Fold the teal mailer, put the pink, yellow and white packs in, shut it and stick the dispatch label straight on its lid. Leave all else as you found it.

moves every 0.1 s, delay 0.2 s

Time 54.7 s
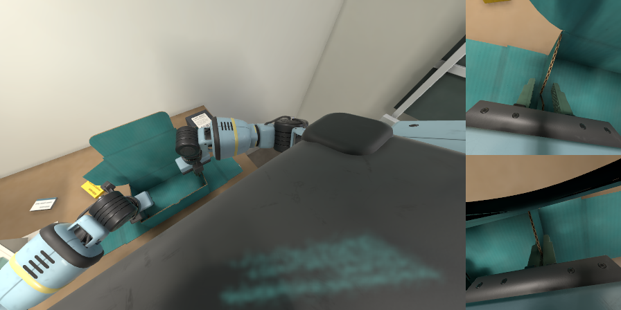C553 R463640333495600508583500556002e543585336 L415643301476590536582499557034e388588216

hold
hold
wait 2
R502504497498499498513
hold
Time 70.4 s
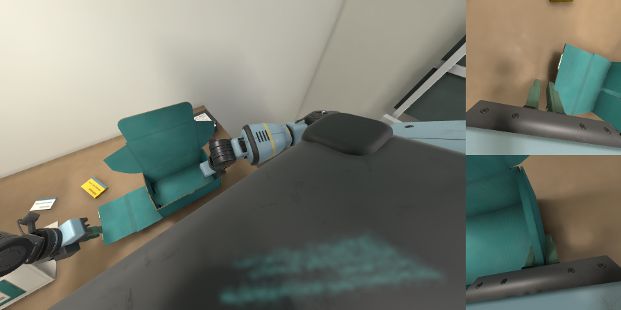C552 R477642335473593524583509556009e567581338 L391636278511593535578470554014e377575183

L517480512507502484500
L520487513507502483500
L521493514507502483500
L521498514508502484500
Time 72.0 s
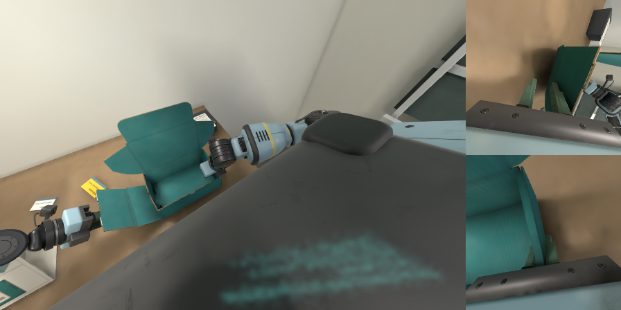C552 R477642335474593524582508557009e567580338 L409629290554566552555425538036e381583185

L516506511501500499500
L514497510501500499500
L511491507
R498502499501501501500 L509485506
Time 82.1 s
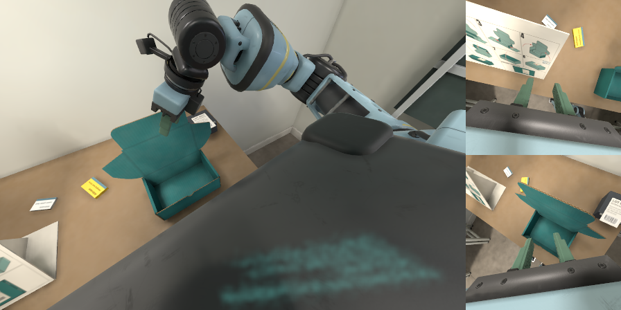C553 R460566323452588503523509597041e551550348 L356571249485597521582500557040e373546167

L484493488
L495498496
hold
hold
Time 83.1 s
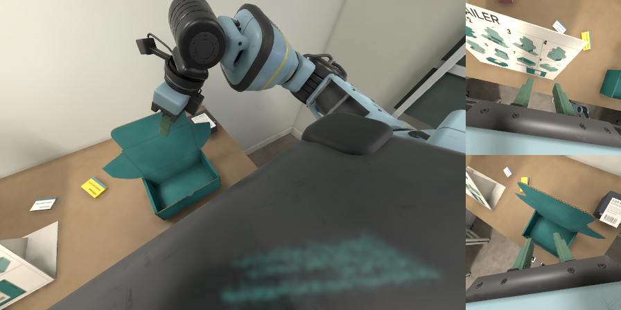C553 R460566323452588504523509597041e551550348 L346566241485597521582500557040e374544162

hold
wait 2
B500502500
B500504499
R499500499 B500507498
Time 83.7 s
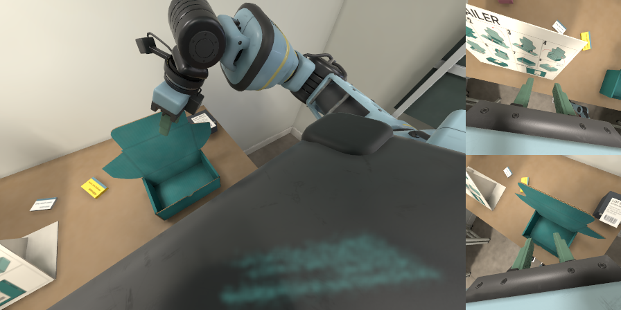C553 R460566323452588504523509597041e551550348 L346566242485597521582500557040e374544162

B499509497
B499511497
B499512496
B500514495
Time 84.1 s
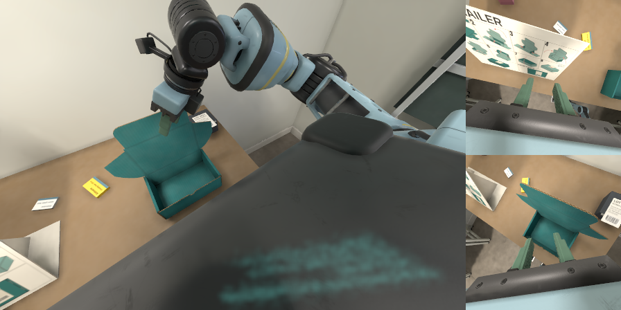C553 R460566323452588503523509597041e551550348 L346566242485597521582500557040e374543162

B500517495
B499519495
B499520494
B499522493
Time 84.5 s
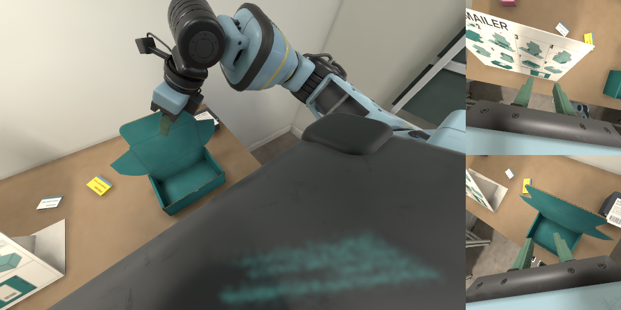C553 R459566323452588503523509597041e551550348 L346566241485597521582500557040e374543162

B499524492
B499526492
B499528491
B499529491
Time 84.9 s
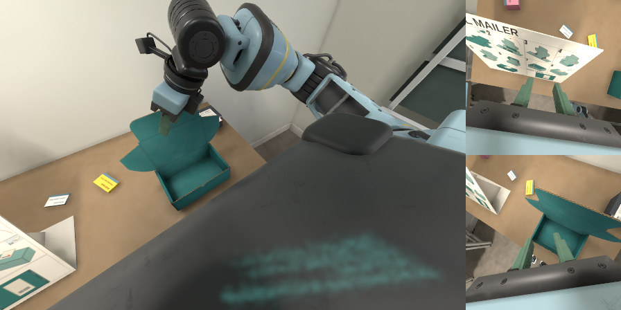C553 R460566323452588503523509597041e551550348 L346566242485597521582500557040e374544162

B499530491
B498532490
B498533490
B499534489
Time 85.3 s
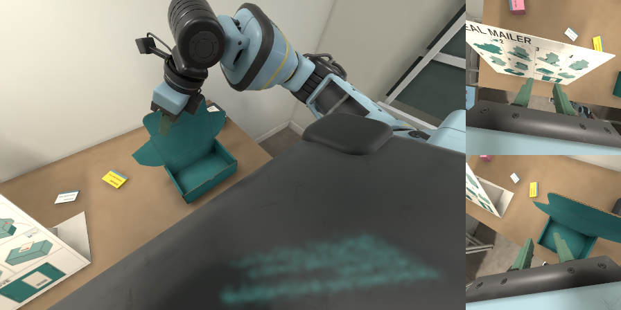C552 R460566323452588504523509597041e550550347 L346566242485597521582500557040e373544162

B499536489
B499537489
B498537489
B498538488
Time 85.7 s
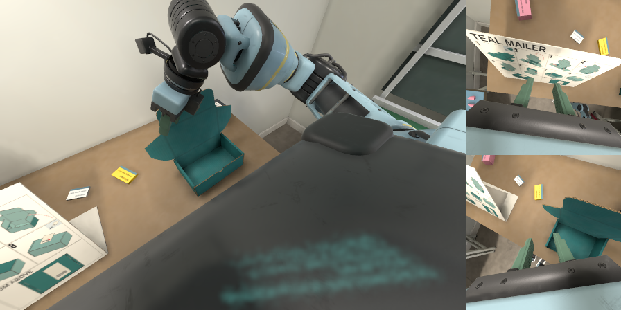C553 R460566323452588503523509597041e551550348 L346566242485597521582500557040e374543162

B498539488
B499539488
B499540488
B499540487
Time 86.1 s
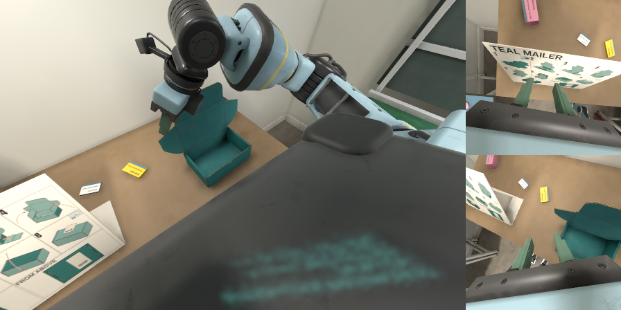C553 R460566323452588503523509597041e550550347 L346566242485597521582500557040e372544162

B498540487
B498540487
B498541488
B499541488
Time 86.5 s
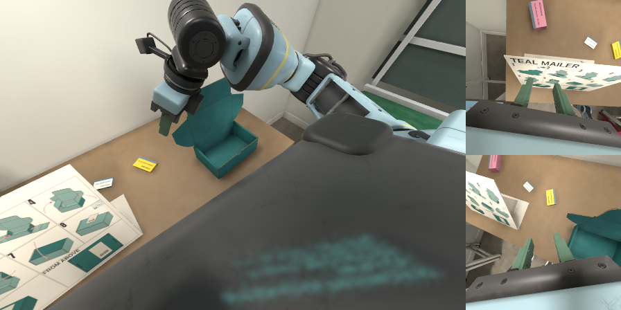C553 R460566323452588503523509597041e551550348 L346566242485597521582500557040e374543162

B499540488
B499539488
B498539488
B498539488
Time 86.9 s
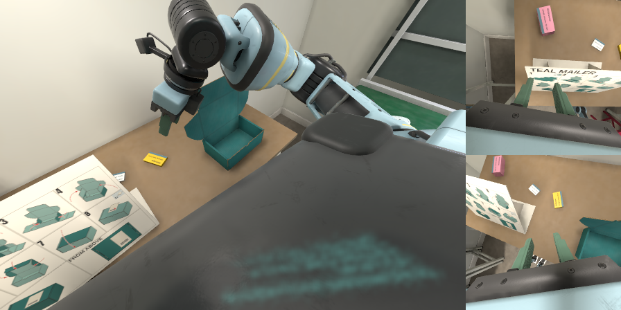C552 R460566323452588504523509597041e551550348 L346566242485597521582500557040e375544163

B498538488
B499537488
B499536489
B499535489
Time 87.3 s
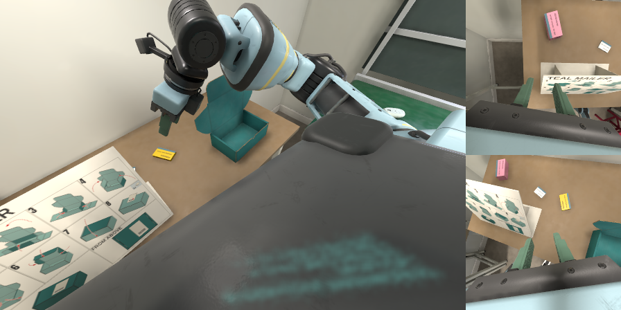C552 R460566323452588504523509597041e551550349 L346566242485597521582500557040e374544163

B499534489
B498533490
B498531491
B499530491
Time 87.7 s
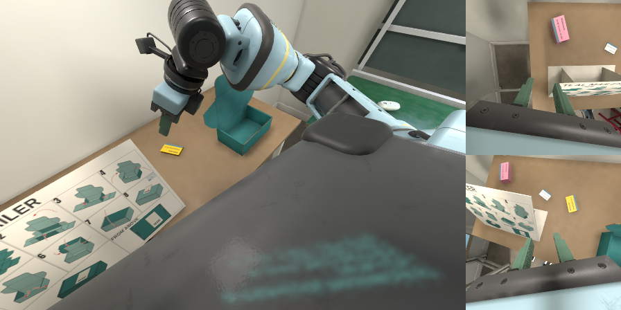C553 R460566323452588504523509597041e551550348 L346566242485597521582500557040e374544163

B499529491
R500500501 B499527491
B499525492
B499523493
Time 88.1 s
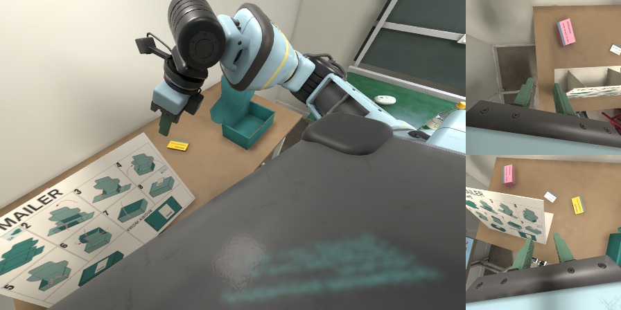C552 R460566323452588504523509597041e550550347 L346566242485597521582500557040e373544162

B499522493
B499520494
B499518495
B499516495
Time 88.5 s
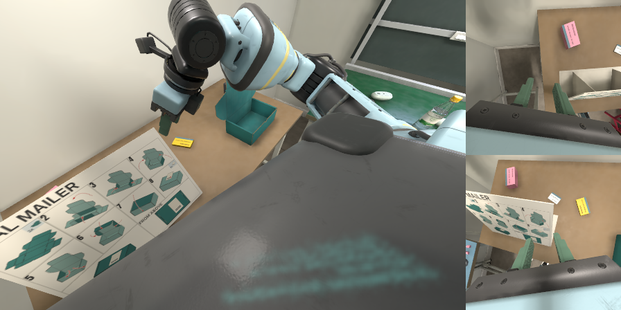C553 R460566323452588504523509597041e551550348 L346566242485597521582500557040e374544163

B500514495
B500512496
B499510497
B499508498
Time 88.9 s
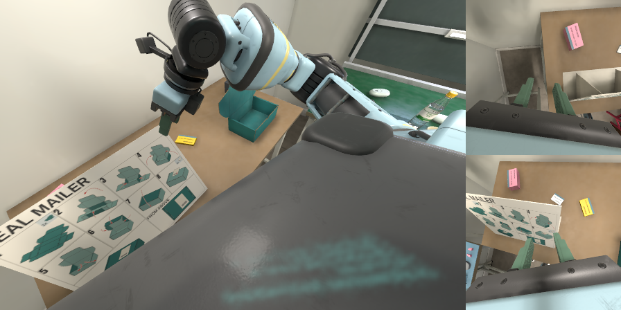C552 R460566323452588504523509597041e551550349 L346566242485597521582500557040e374544163

B500506498
hold
hold
hold
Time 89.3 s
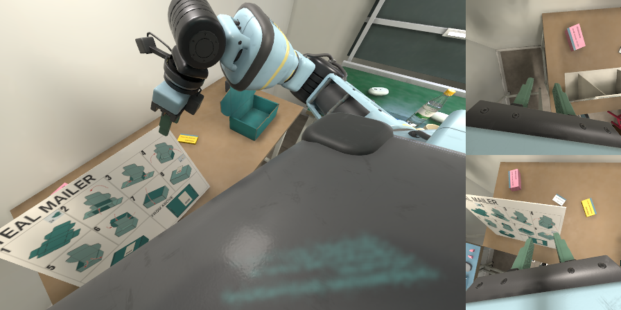C552 R460566323452588504523509597041e551550349 L346566242485597521582500557040e374544163

hold
hold
hold
hold
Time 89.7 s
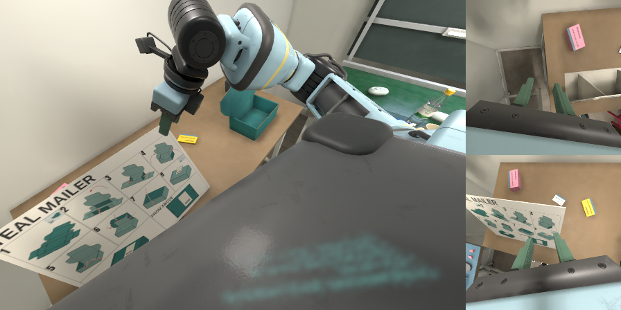C553 R460566323452588503523509597041e551550348 L346566242485597521582500557040e374543162

hold
R500501500 L500501500
R500507500e497512501 L500507500e499509502
R499517501499500499500e492527503 L499517501499500499500e497520504
R499525501e489537505 L499525501e496528505
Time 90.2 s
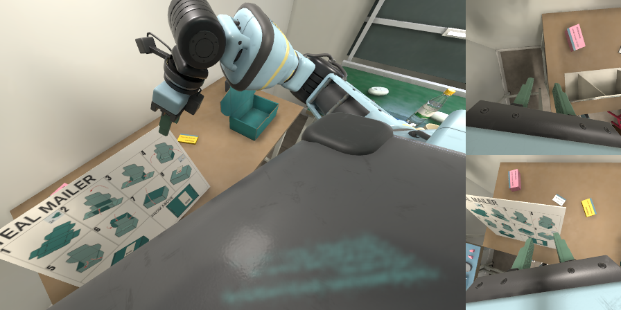C553 R460566323452588504523509597041e551550348 L346566242485597521582500557040e374544162

R500526501e490538505 L499526500e497530503
R500524500500500500500e492535505 L500525499500500500500e498529501
R500519499e492530504 L501520499e498525501
R500517499e492526504 L500516500e498522501
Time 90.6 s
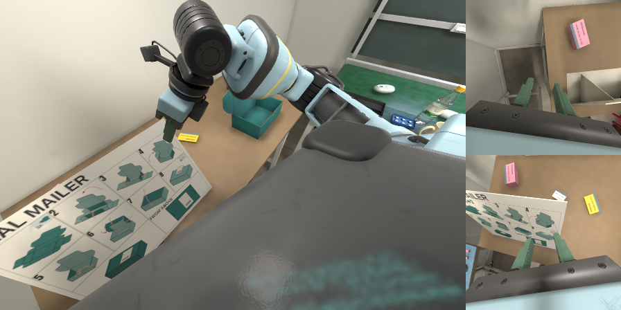C553 R463568319453588502523510597041e551556345 L349568237486597520582500557040e377546159

R500517500e493525504 L500517500e498523501
R500518500e493527503 L500519500e498525501
R500516500e494525503 L500517500e499523501
R500515500501500501500e494523502 L500515500501500501500e499522501
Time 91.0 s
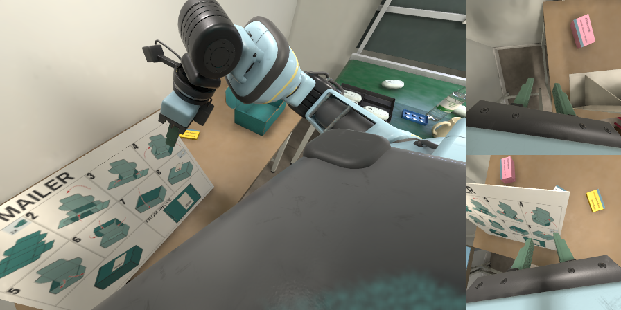C553 R466566315453588502523510597041e551558343 L353566233486597520582500557040e379546155

R500512499e493520503 L501510500e498523503
R501505499e493513502 L501505499e498518505
L500500500e499508502
Le500501500
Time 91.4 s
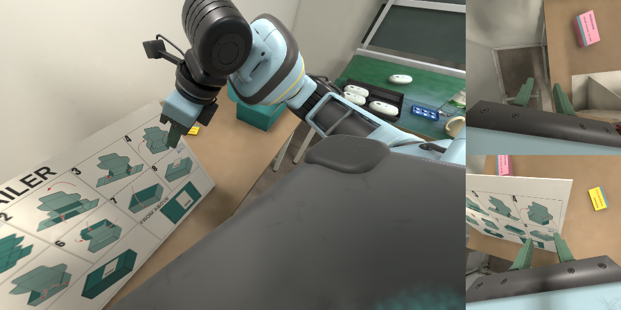C553 R468563312452588503523509597041e550558341 L355562230485597521582500557040e380546153

L500501500500500500500
hold
R500500501 L500501501500500500540
R501498512501499501500e513492503 L498510508500499500540
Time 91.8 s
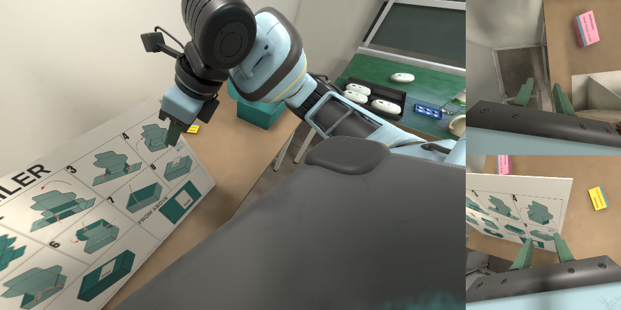C553 R468561311452588503523509597041e549558341 L355561230485597521582500557040e380547154

R503494526501497501500e524487505 L496520518500498500540
R504491539500495501500 L496526531500494499532e493517527
R502490548500494502500 L496528540499489499500e491517538
R496493551501492503500 L496527545499487500500e492514542
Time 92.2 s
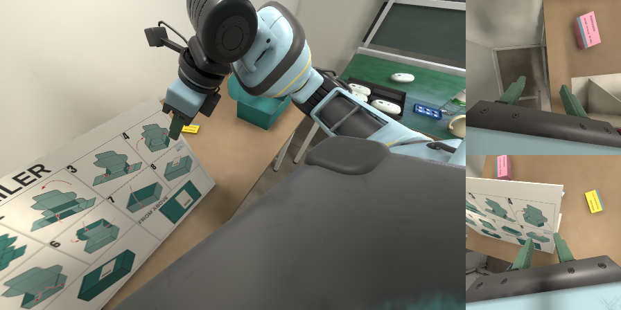C552 R469560317451587503521509597041e554555342 L354565233485597521582500558077e379550157

R488497550501491504500 L497525547499487500500e494513544
R476503543501489505500 L498522548500487500500
R465510535502487505500 L499522548500487499500
R458516526502487505500 L500520548500487499500
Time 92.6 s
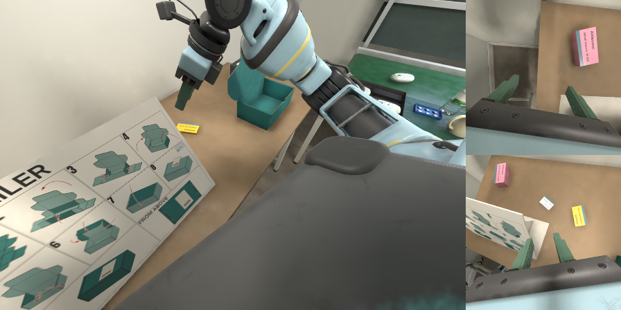C553 R467556338448585497509509599041e559554342 L352577252483597517570500571094e376556174

R454521519502487505500 L502518549500486500500
R454526512502486505500 L506514550500485500500
R456531508502486506500 L509510550499485500500
R462537504502486506500 L510504545500487499500
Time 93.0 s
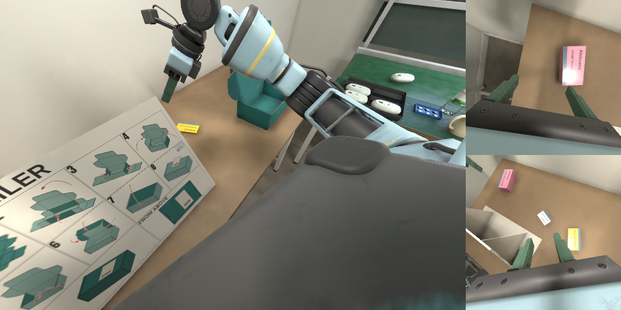C553 R450562350443581488489507599041e547556341 L353586273482598512554500584094e377562197

R468542500502486505500 L510500537500490500500
R474546492502487505500 L507498521500494500500
R479548486501489504500 L503499508
R486545483501492503500
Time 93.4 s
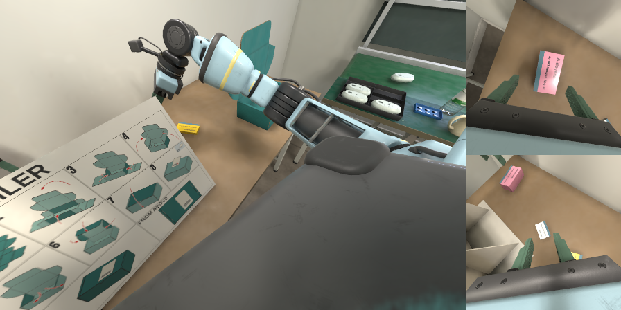C553 R434578353441577477467503594041e533561336 L357588292481598507537500593094e383561217

R490536484501494502500
R495522490
R498508496500499501500
hold
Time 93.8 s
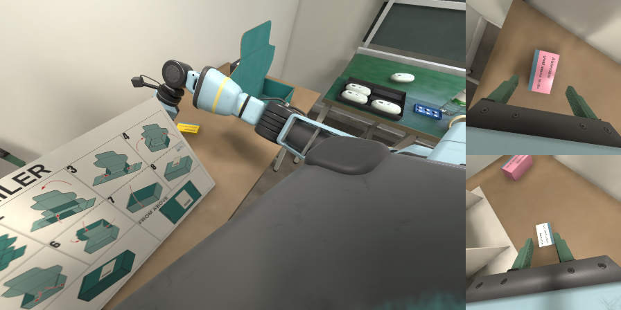C553 R427596347441575470455500589041e529570331 L357588294481598507535500594094e384560220

R500500500
hold
hold
L498513500500499500500
L497527501
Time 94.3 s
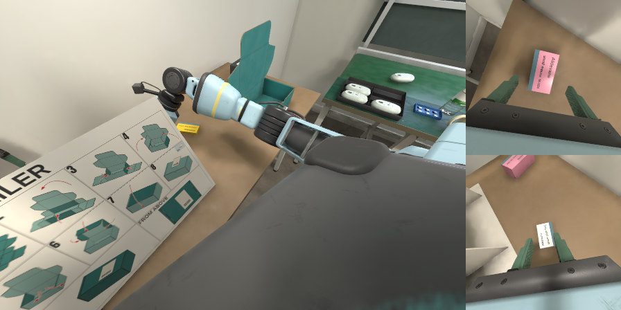C553 R427598346440574469454500589041e529571331 L357588294481598507536500593094e383561220

L496535502
L495536502e502511496
L496534502
L497529501
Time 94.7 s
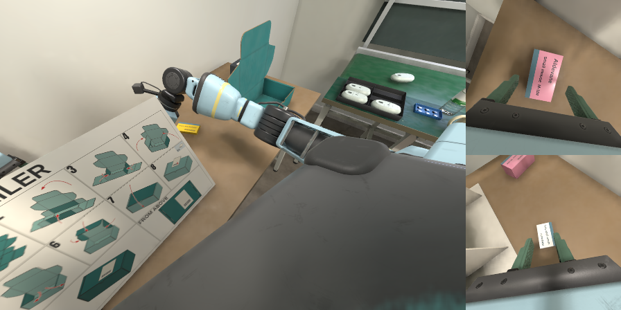C553 R427598346441574469454500589041e529571331 L356599295481598507535500594094e384565219

L498523501
L498516501
L500508500
hold
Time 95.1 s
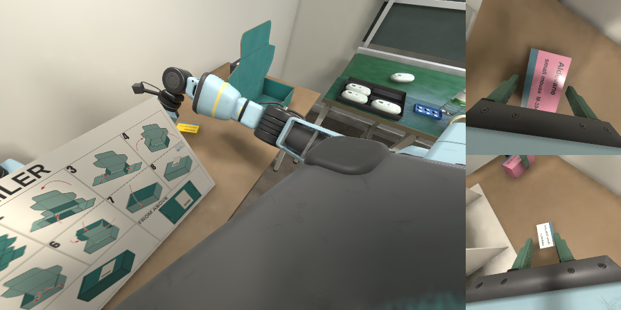C553 R427598346441574469454500589041e529571331 L355611295480598507535500594094e386569218

hold
hold
L500500500500500500465
hold
hold
